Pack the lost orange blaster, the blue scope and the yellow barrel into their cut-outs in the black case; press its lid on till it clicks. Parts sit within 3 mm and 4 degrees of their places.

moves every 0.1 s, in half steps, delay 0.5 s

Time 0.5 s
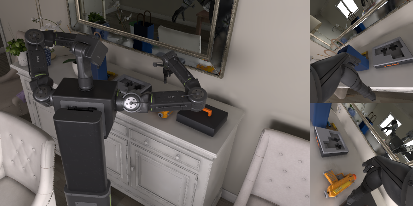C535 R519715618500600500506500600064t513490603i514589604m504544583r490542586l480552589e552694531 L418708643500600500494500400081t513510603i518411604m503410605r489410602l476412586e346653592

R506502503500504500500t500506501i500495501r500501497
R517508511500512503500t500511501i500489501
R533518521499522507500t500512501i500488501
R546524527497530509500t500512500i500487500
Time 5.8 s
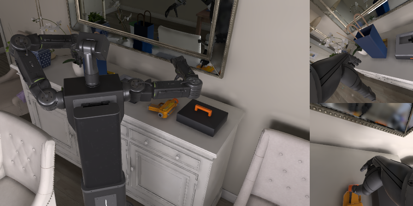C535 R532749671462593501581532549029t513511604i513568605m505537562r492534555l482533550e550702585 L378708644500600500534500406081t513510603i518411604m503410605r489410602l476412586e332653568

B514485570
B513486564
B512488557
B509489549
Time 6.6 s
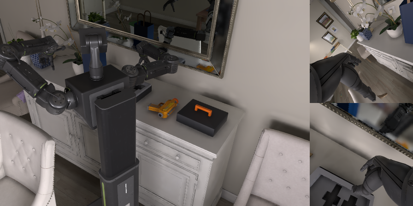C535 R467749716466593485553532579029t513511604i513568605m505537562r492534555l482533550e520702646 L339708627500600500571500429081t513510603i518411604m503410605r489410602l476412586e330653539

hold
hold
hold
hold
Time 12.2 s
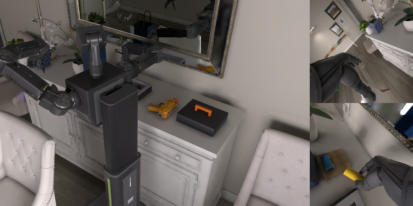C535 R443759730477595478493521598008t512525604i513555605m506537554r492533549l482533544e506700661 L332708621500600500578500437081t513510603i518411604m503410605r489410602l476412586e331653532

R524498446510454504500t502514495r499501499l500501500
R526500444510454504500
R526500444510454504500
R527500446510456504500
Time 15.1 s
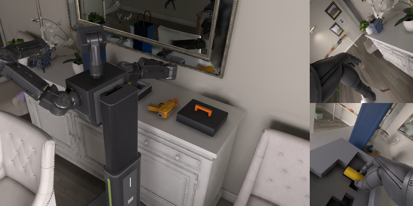C535 R459773699489598483417500555008t513525604i513555605m506538553r491535547l482535543e525714636 L332708621500600500578500437081t513510603i518411604m503410605r489410602l476412586e331653532

R501502499t500498500i500502500
R503478500t500494500i500506500m500500501r500500501l500499501
R500452503t500486500i500513500m500499504l500499503e504496496
R493430507496510499500t500488500m500500505r500499505l500499503e503490500
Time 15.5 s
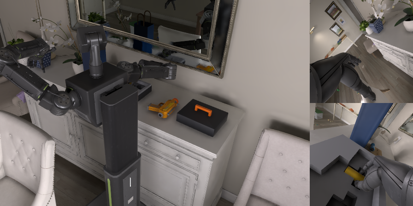C535 R459777699489598484417500555011t513523604i513557605m506538553r491535547l482535543e525714636 L332708621500600500578500437081t513510603i518411604m503410605r489410602l476412586e331653532

R483422514491520497500t500493500i500505500m500500505r500499504l500499505
R476434525490530496500t500499500m500500505l500500503
R470456532487536496500i500499500m500499504r500500502l500500501
R468476536487540496500l500500501
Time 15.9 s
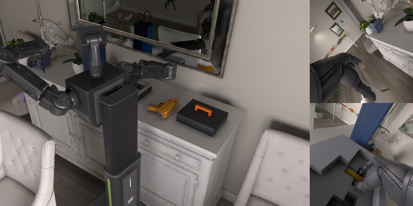C535 R459773700489598483417500556024t512514604i513566606m506537556r492535549l482534545e525714636 L332708621500600500578500437081t513510603i518411604m503410605r489410602l476412586e331653532

R468486539486542495500r500500502
R470490537486542495500r500500502
R468492536486542495500
R468494536487542496500r500500501l501500501
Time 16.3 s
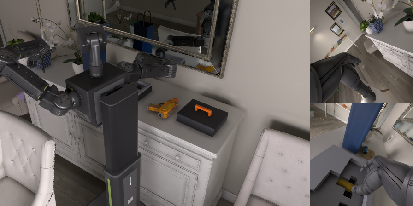C535 R454763704488597478429507570029t512511604i513568605m506537562r492534553l482534548e524710640 L332708621500600500578500437081t513510603i518411604m503410605r489410602l476412586e331653532

R468496536487542496500
R470498535486542495500
R470498535486542495500l500499501
R468500536486542495500
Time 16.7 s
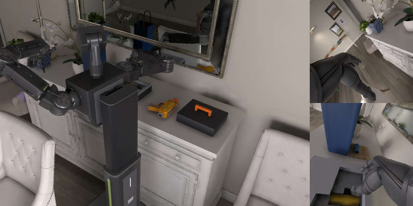C535 R449761711485595473449516585028t512511604i513568605m506536562r492534555l482534549e519706648 L332708621500600500578500437081t513510603i518411604m503410605r489410602l476412586e331653532

R468500536489542495500
R467500535489542495500
R467500535486542495500
R464502535486542495500
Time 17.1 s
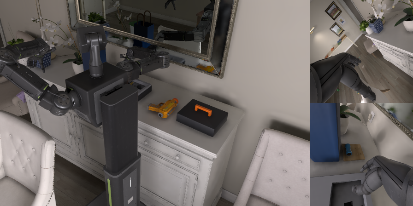C535 R444761717480593469470524592028t512511604i513568605m506536562r492534555l482533550e512702656 L332708621500600500578500437081t513510603i518411604m503410605r489410602l476412586e331653532

R460504536486542495500
R454508536487542496500
R451512536487540496500e413484541 Le499502501
R443520534489538497500e406484537
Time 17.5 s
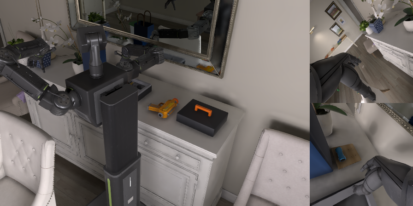C535 R437761725474590466498535594028t512511604i513568605m506536562r492534555l482533550e503700663 L332708621500600500578500437081t513510603i518411604m503410605r489410602l476412586e331653532

R437524534490536499500e399494536
R433532527493528499500
R433536521494522500500
R439536514496516502500
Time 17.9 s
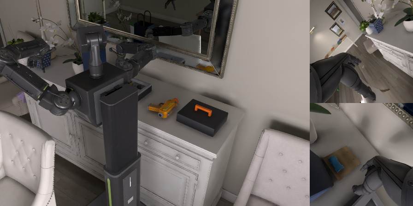C535 R430763731468588465520542588028t512511604i513568605m506536562r492534555l482533550e490697671 L332708621500600500578500437081t513510603i518411604m503410605r489410602l476412586e331653532

R449532510499512501500
R469520503499508501500
hold
R497500497
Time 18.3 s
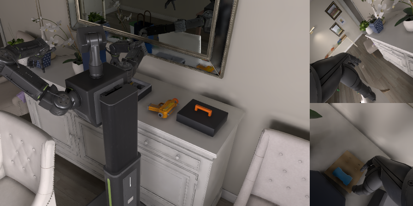C535 R418769737463586466536547580028t512511604i513568605m506536562r492534555l482533550e473697676 L332708621500600500578500437081t513510603i518411604m503410605r489410602l476412586e331653532

hold
hold
R498506490503500500500t500503500i500497500
R495518485t500505500i500495500
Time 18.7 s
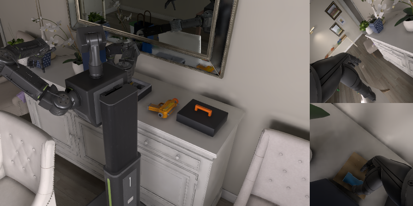C535 R411773738460585467540549577028t512511604i513568605m506536562r492534555l482533550e464700677 L332708621500600500578500437081t513510603i518411604m503410605r489410602l476412586e331653532

R494524480i500495500
R495526482t500504500i500495500
R495518485t500504500i500495500
R497512489t500504500i500495500
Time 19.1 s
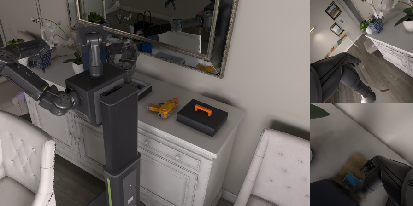C535 R411774738460585467540549577027t512512604i513567605m506536562r492534555l482533550e464700677 L332708621500600500578500437081t513510603i518411604m503410605r489410602l476412586e331653532

R498504493t500504500i500495500
Rt500504500i500494500
Rt500504500i500494500
Rt500504500i500494500
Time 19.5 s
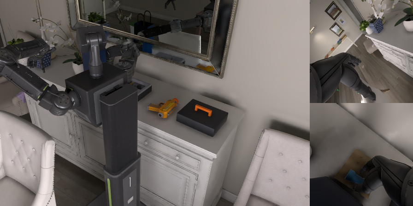C535 R410778736460586468540548578019t513517604i513561605m506536562r492534555l482533550e464702677 L332708621500600500578500437081t513510603i518411604m503410605r489410602l476412586e331653532

Ri500496499
R501494499t501508498i502491497m500500499r500500499l500500498
R507478504t501514496i502486495m500500497r500500497l501500498
R516456510503498500500t501516495i502486495l501500498
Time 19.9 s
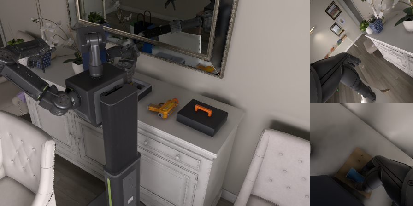C535 R409779735460586468540548578012t513521605i513555606m506536562r492534555l482533550e464702677 L332708621500600500578500437081t513510603i518411604m503410605r489410602l476412586e331653532

R540436505504494498500t501517495i502485495m500500497r500500498l501500498
R562426493504486498500m500500497r500500498l501500498e569464492 Le500500503
R581428473507478498500r500500498l500500498
R591438454510472498500m500500497r500500498l500500498
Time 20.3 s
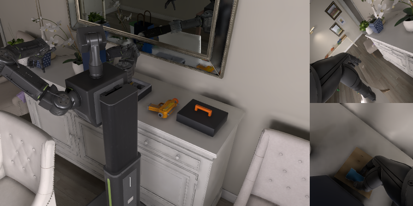C535 R410777736460586468540548578010t513522605i513553605m506537560r492534554l482533549e464702677 L332708621500600500578500437081t513510603i518411604m503410605r489410602l476412586e331653532

R589454444511466500500
R581466442513460501500m500500498r500500498l500500498
R570476445511458503500m500500498r500500498
R563484446513458504500
